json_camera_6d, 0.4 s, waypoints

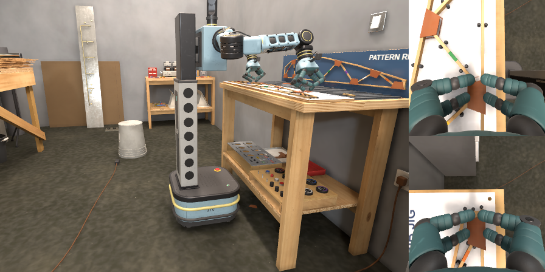R 429 -182 1015, 10 99 -14, -97 6 -23, 3, tips 19 -10 107, 19 9 105, -19 17 110, -19 -19 110. L 305 -323 1508, 10 99 -14, -97 6 -23, 7, tips 19 12 106, 19 -11 105, -19 -18 110, -19 18 110. Base. Camera 998, 0 -96 -28
{"right": {"position": [0.429, -0.182, 1.015], "rotation": [0.215, -0.154, -0.964, -0.972, 0.064, -0.227], "gripper": 0.003, "thumb": [0.019, -0.010, 0.107], "index": [0.019, 0.009, 0.105], "middle": [-0.019, 0.017, 0.110], "ring": [-0.019, -0.019, 0.110]}, "left": {"position": [0.305, -0.323, 1.508], "rotation": [0.216, -0.161, -0.963, -0.972, 0.061, -0.228], "gripper": 0.007, "thumb": [0.019, 0.012, 0.106], "index": [0.019, -0.011, 0.105], "middle": [-0.019, -0.018, 0.110], "ring": [-0.019, 0.018, 0.110]}, "base": [0.000, 0.000, 0.000]}

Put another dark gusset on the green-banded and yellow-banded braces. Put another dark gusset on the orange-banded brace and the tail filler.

{"right": {"position": [0.429, -0.182, 1.016], "rotation": [0.215, -0.154, -0.964, -0.972, 0.064, -0.227], "gripper": 0.002, "thumb": [0.019, -0.010, 0.107], "index": [0.019, 0.009, 0.105], "middle": [-0.019, 0.009, 0.105], "ring": [-0.019, -0.010, 0.105]}, "left": {"position": [0.305, -0.323, 1.510], "rotation": [0.215, -0.161, -0.963, -0.972, 0.061, -0.228], "gripper": 0.007, "thumb": [0.019, 0.013, 0.107], "index": [0.019, -0.011, 0.105], "middle": [-0.019, -0.010, 0.105], "ring": [-0.019, 0.010, 0.105]}, "base": [0.000, 0.000, 0.000]}
